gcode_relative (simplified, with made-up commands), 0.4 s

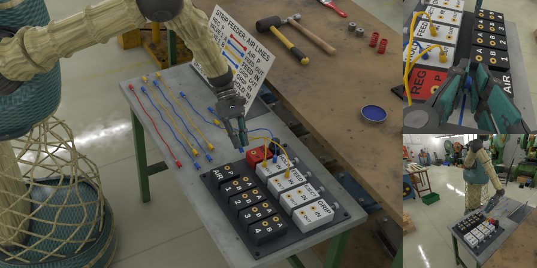R 761 -312 867, 17 -72 -67, -98 -20 -4, 14. Base. Camera 431 -1490 2052, 12 72 -69, 99 -16 0

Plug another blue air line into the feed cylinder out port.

G91 G1 X22.2 Y-50.7 Z6.5 A16.3 B2.6 C-2.0 S0.0
